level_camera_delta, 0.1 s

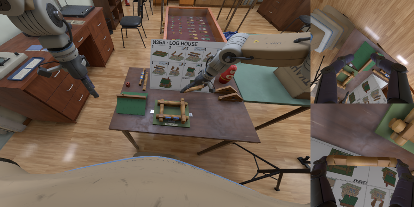R 230 492 423, -13 96 24, -94 -4 -33, 126, tips 0 -80 142, 0 79 143. L -242 323 270, 0 100 0, -58 0 82, 36, tips 0 26 146, 0 -26 146. Base. Head 5 57. Camera 578, 0 84 54, 100 0 0

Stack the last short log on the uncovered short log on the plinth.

R444485479500470501500t500521507i500469508 L500500500500500500499t500500500i500500500 B500500500
